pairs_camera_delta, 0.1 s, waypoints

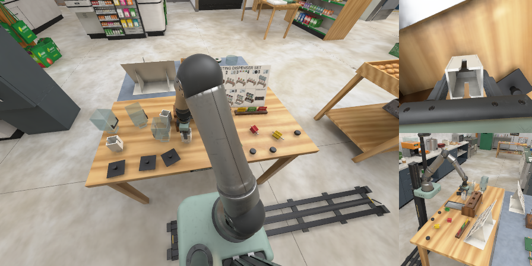R -81 1 821, 0 60 80, -5 80 -60, 58. Base. Camera 740, 0 -60 -80

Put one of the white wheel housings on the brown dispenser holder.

position x=+14 y=-34 z=-41 rotation rx=+0.1 ry=-7.9 rz=-10.4 grip=-10
